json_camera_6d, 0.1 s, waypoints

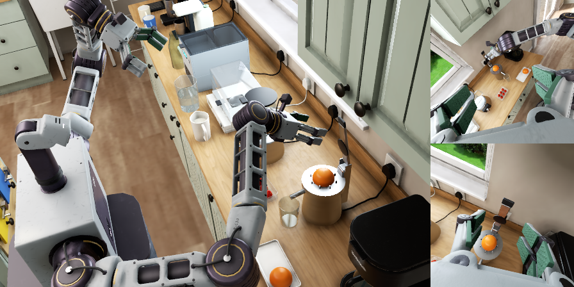R 281 -42 1272, 81 10 57, 45 51 -73, 75. L -169 -236 1196, 80 57 18, -37 70 -61, 112. Camera 1257, -12 -74 -66
{"right": {"position": [0.281, -0.042, 1.272], "rotation": [0.369, -0.852, -0.371, 0.447, 0.513, -0.733], "gripper": 0.075}, "left": {"position": [-0.169, -0.236, 1.196], "rotation": [0.473, -0.418, -0.776, -0.370, 0.705, -0.605], "gripper": 0.112}}

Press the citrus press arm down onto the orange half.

{"right": {"position": [0.315, -0.053, 1.293], "rotation": [0.401, -0.810, -0.428, 0.355, 0.569, -0.742], "gripper": 0.075}, "left": {"position": [-0.168, -0.236, 1.196], "rotation": [0.472, -0.418, -0.777, -0.371, 0.705, -0.604], "gripper": 0.112}}
